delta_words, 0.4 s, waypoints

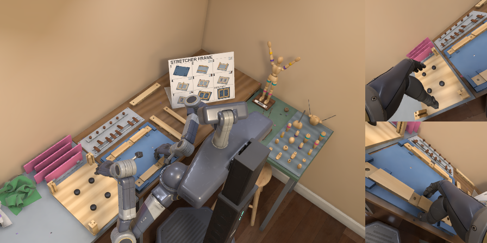R 29 1550 1053, -3 100 -1, -77 -1 64, 53, tips 15 13 124, 23 81 126, 6 80 125, -10 40 64, -21 39 59. L -195 1368 829, 0 100 0, 76 0 -65, 96, tips 15 12 123, 21 -106 124, 4 -106 125, -13 -107 122, -28 -104 102. Base. Camera 1571, 7 76 65, 100 -9 0

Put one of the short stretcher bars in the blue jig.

R up 6 near 1 close 1t500500500i500500500m500499500r500500501l500500500 L right 1 away 1 tipaway 0 B501500500
